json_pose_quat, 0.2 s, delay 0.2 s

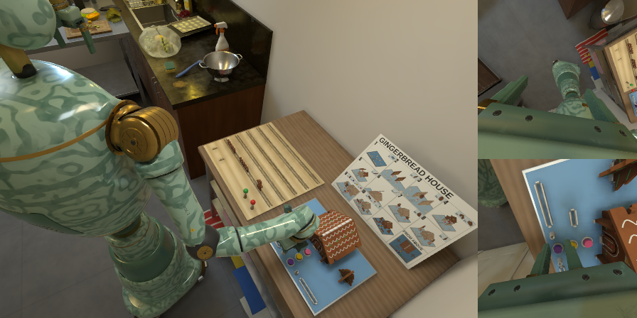R 75 -637 76, 0 -1 -100, 71 -71 0, 27. L 346 223 520, 0 0 -100, 0 -100 0, 110. Base. Camera -287 -529 942, 62 16 -77, 29 -96 3
{"right": {"position": [0.075, -0.637, 0.076], "rotation": [0.002, 0.924, 0.381, -0.002], "gripper": 0.027}, "left": {"position": [0.346, 0.223, 0.520], "rotation": [0.000, 1.000, 0.001, 0.000], "gripper": 0.110}, "base": [0.000, 0.000, 0.000]}

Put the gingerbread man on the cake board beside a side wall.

{"right": {"position": [0.160, -0.579, 0.093], "rotation": [-0.002, 0.924, 0.382, -0.001], "gripper": 0.000}, "left": {"position": [0.347, 0.223, 0.520]}}
